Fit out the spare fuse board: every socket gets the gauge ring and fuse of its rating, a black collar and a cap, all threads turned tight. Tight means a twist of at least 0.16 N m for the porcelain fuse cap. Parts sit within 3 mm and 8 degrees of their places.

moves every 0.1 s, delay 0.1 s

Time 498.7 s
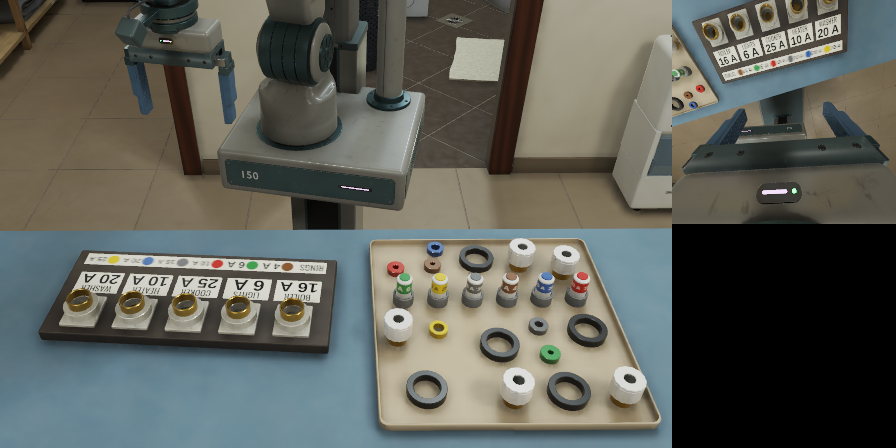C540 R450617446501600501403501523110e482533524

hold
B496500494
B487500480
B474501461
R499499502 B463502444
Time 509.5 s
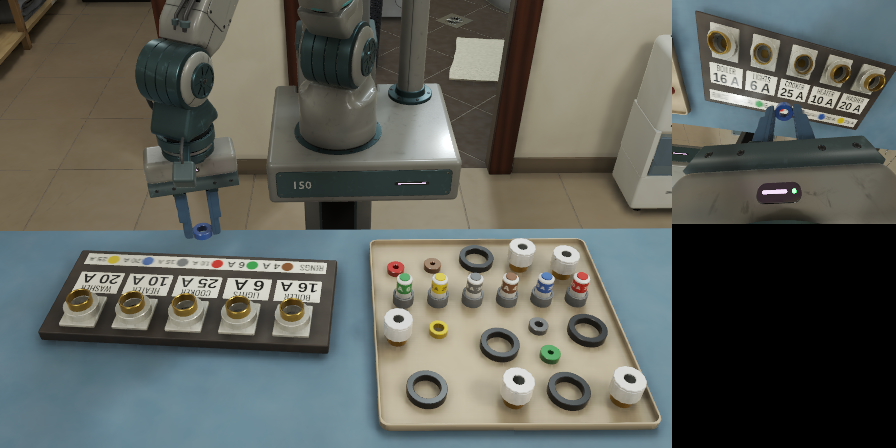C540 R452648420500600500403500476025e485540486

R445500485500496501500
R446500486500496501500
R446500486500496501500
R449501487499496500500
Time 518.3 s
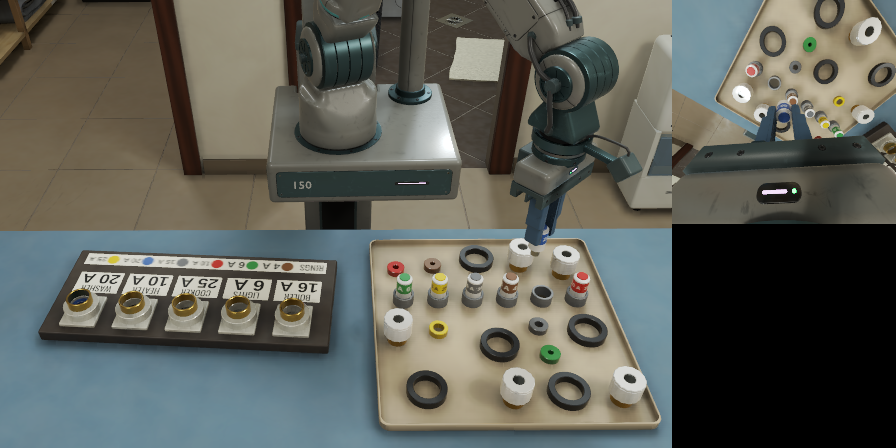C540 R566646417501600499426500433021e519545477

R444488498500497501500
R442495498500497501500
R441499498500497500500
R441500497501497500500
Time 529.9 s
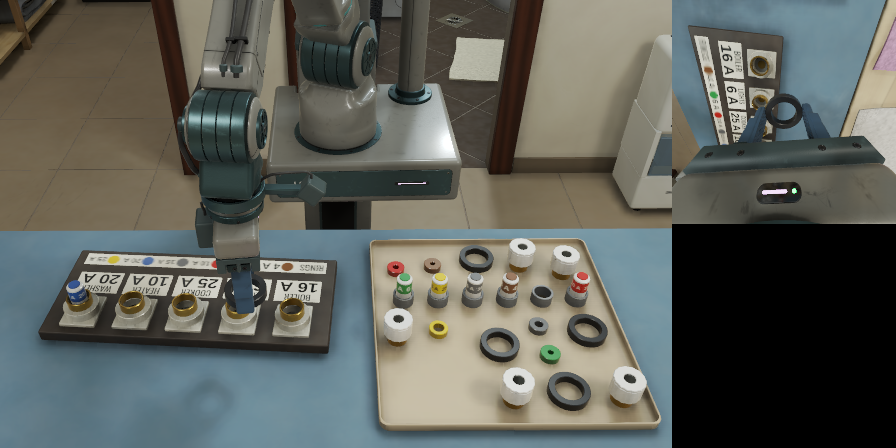C540 R469649393500600500511500401051e481549471

R445500515500497500500
R445500515500497501500
R445500516500497501500
R445500516500497500500
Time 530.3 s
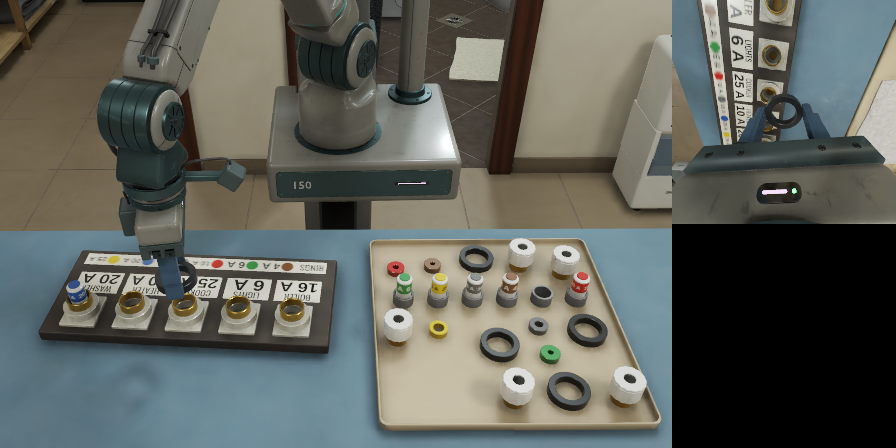C540 R447649399500600500516500401051e474549473

R445500515500497500500
R446502515500497500500
R449504514500496501500
R455507513500497501500
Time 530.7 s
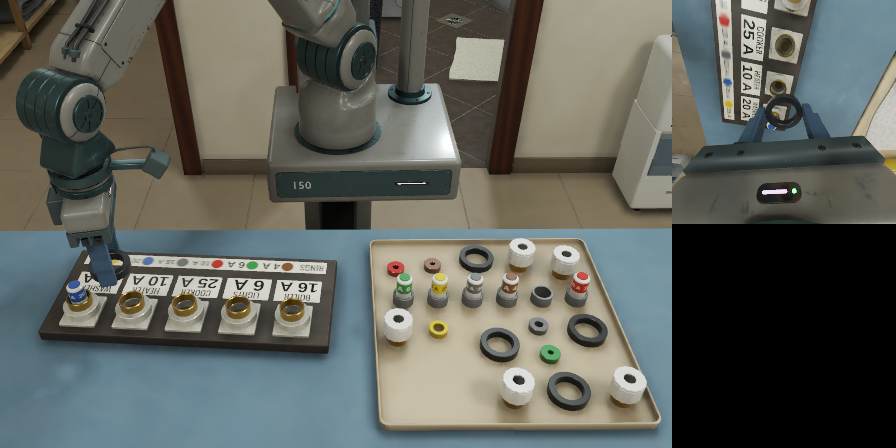C540 R425649405500600500520500402051e464552475

R470513508500497500500
R485518504
R495517501
R499513501
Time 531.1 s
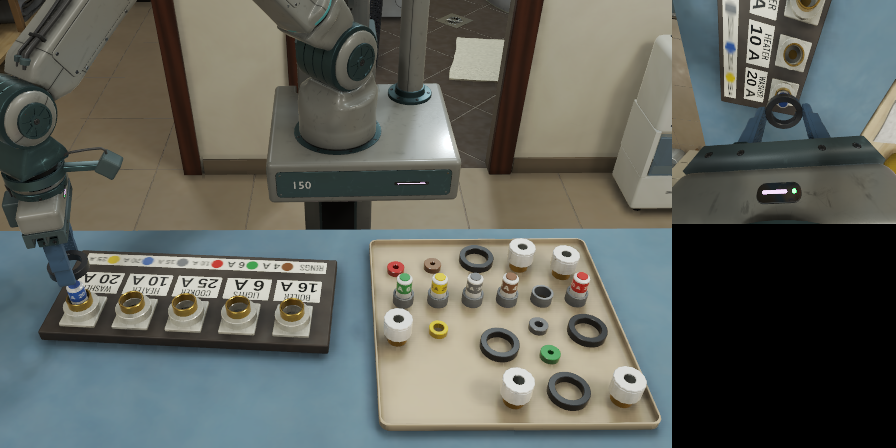C540 R411654409501600500524500403051e457557474

R500507500
hold
hold
hold
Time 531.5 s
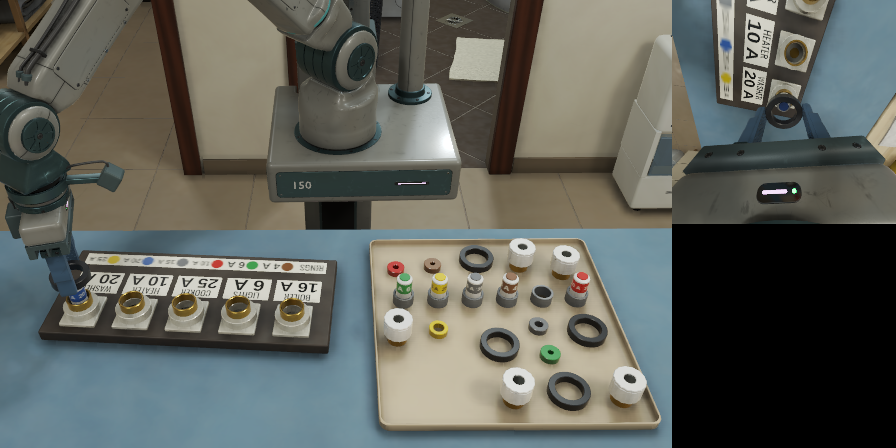C540 R411658409500600500524500403051e456558473

R501506501497500499500
R501512501494500499500
R500516503492500498500
R500516502492500498500
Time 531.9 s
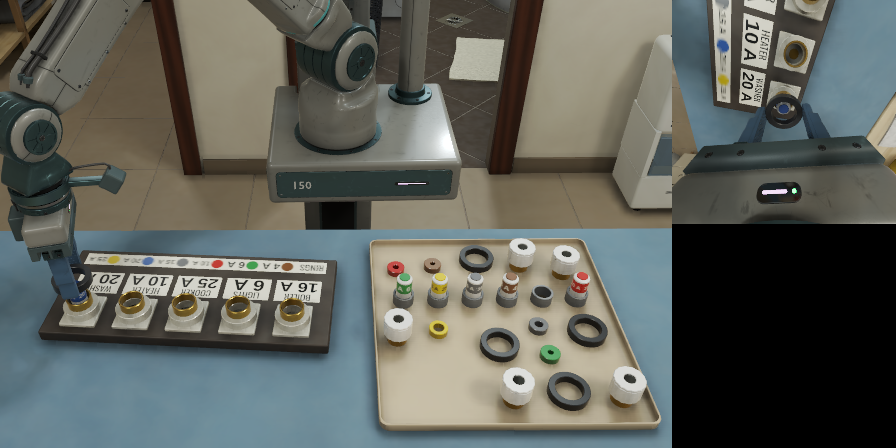C540 R411660409501600496524496403051e455558475

R500515501
R500511500498500500500
R501506498
R501503498
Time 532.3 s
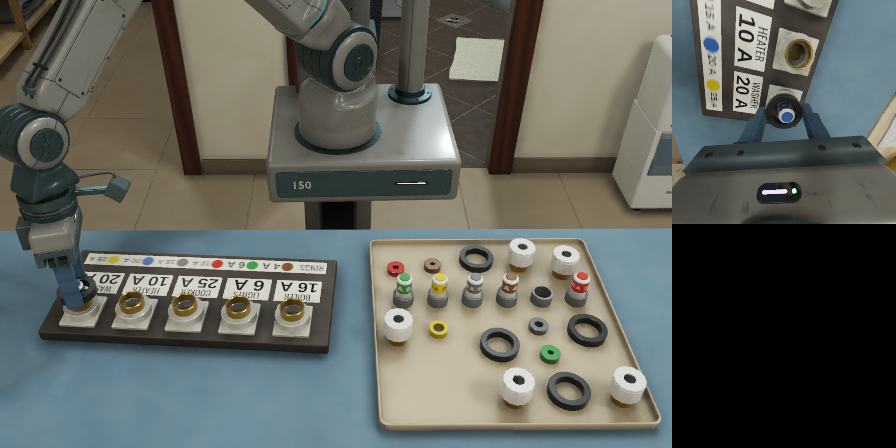C540 R411666409503599489524488404051e452558476

R501502497504500500500
R500503498507500501500
R500503499508499502500
R500501501507500502500
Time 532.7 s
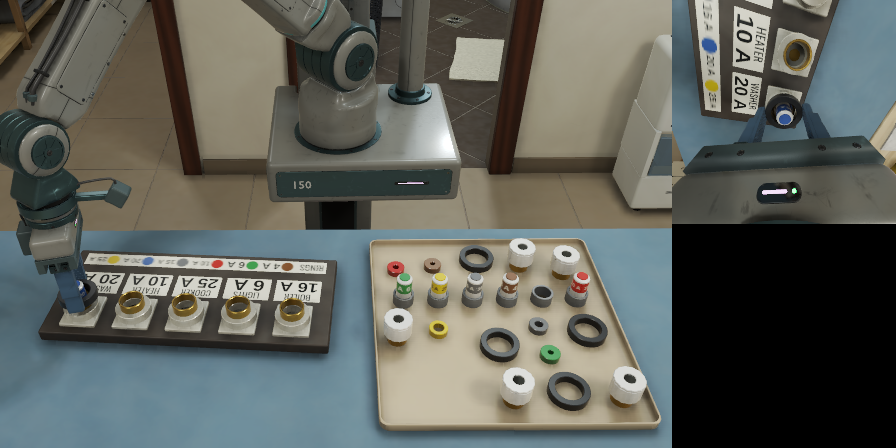C540 R411667409502600493524493403051e452560474

R500500501505500502500
hold
hold
hold
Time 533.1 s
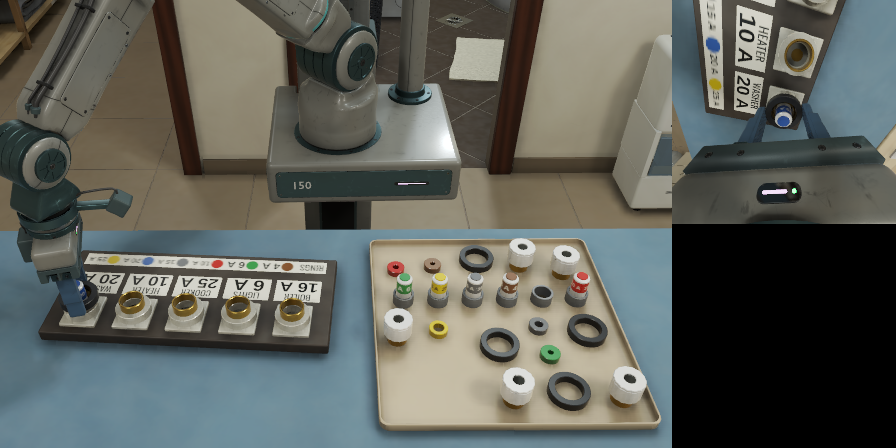C540 R411667409500600500524500403051e454561471

R500502500
R500505500
R500506500
R500504500500500500510
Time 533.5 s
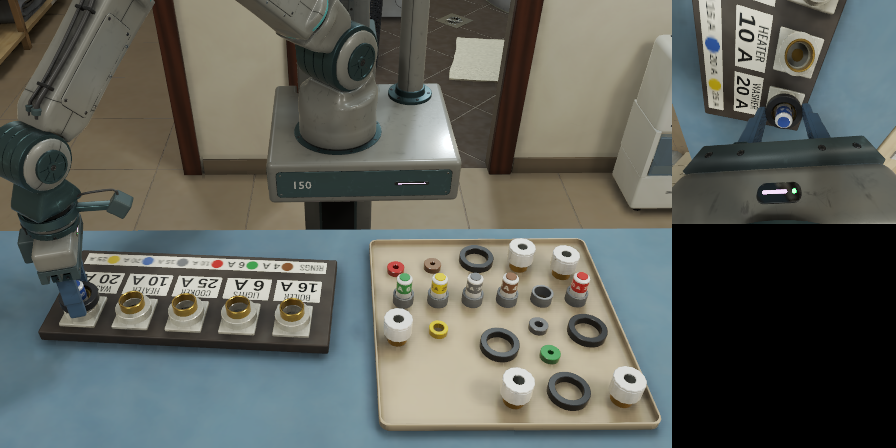C540 R411668409500600500524500403051e453561470

R500502500
hold
hold
R500498500
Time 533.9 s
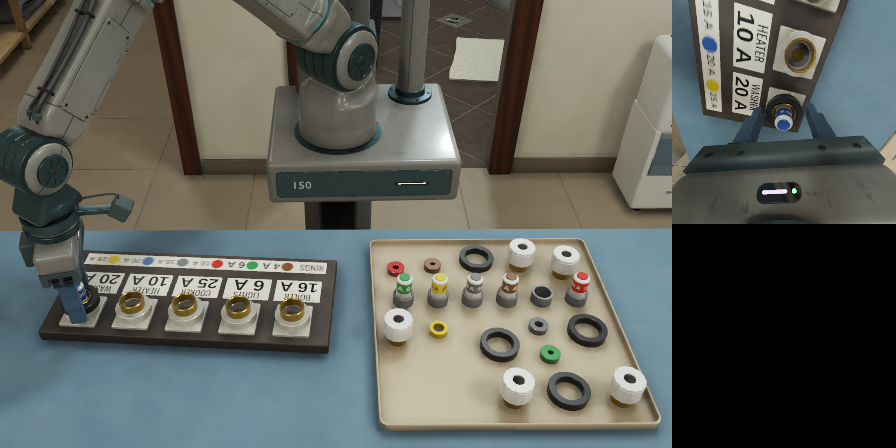C540 R411669409500600500524500403061e453562470

R500491500
R500482500
R503472500
R508468500500500499490
